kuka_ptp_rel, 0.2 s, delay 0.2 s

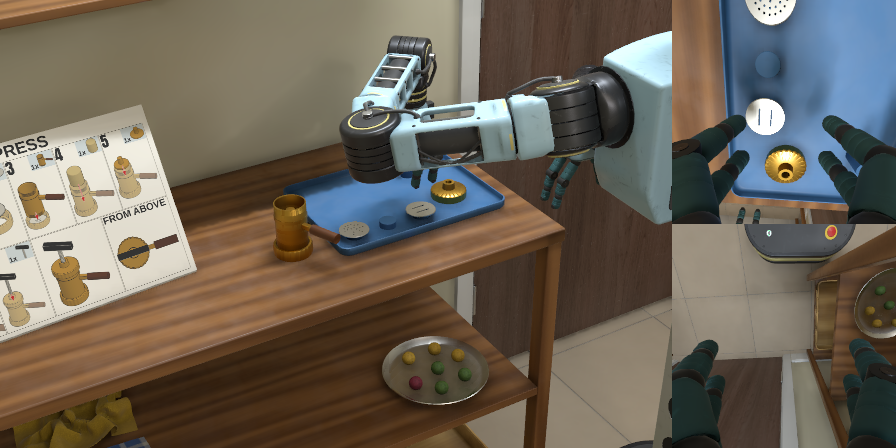R joints 22 9 -39 104 22 -115 -45, 406 -63 -26, 0 0 -100, 0 100 0, 112, tips 19 -66 131, 19 66 131, -19 66 131, -19 -66 131. L joints 68 64 -68 109 -98 95 50, 451 287 91, -1 1 -100, 99 13 0, 66, tips 19 41 131, 19 -41 131, -19 -41 131, -19 41 131. Torso joints 646. Base. Camera -991 1034 948, 79 -33 -51, -41 -91 -5

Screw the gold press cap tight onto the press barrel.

L: PTP_REL {A1 -0.36, A2 -2.76, A3 -0.20, A4 -0.97, A5 -0.95, A6 -0.25, A7 6.08}
